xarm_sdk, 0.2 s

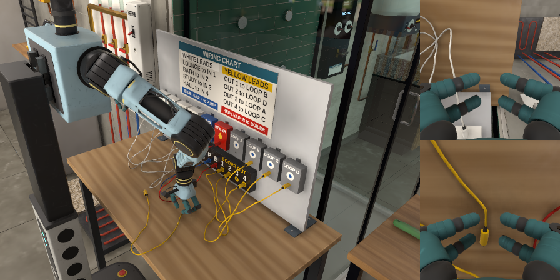R 289 -247 16, -1 0 -100, -1 100 0, 24, tips 19 -20 109, 19 20 109, -19 20 109, -19 -29 114. L 361 340 203, 4 0 -100, 0 100 0, 24, tips 19 20 109, 19 -20 109, -19 -20 109, -19 20 109. Base. Camera -268 -1089 884, 55 68 -49, 78 -62 1
right.set_servo_cartesian([289.2, -246.7, 15.6, -179.9, -0.8, -179.7])
right.set_gripper_position(180)
right.move_thumb(18.6, -19.7, 109.1)
right.move_index(18.6, 20.2, 108.8)
right.move_middle(-18.6, 19.7, 108.7)
right.move_ring(-18.6, -28.8, 113.9)
left.set_servo_cartesian([361.0, 339.8, 203.3, -179.9, 2.4, 179.9])
left.set_gripper_position(181)
left.move_thumb(18.5, 20.0, 109.5)
left.move_index(18.6, -19.9, 109.3)
left.move_middle(-18.6, -20.0, 109.2)
left.move_ring(-18.6, 19.7, 109.2)
base.move(0.0, 0.0, 0.0)

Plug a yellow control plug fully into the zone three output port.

right.set_servo_cartesian([288.6, -247.1, 35.3, -179.9, -1.3, -179.7])
right.set_gripper_position(179)
right.move_thumb(18.6, -19.7, 108.9)
right.move_index(18.6, 20.3, 108.7)
right.move_middle(-18.6, 20.1, 108.6)
right.move_ring(-18.6, -21.6, 110.3)
left.set_servo_cartesian([360.6, 340.0, 203.5, -179.9, 2.4, 179.9])
left.move_thumb(18.5, 19.9, 109.4)
left.move_index(18.6, -20.7, 109.4)
left.move_middle(-18.6, -19.7, 109.1)
left.move_ring(-18.6, 19.6, 109.3)
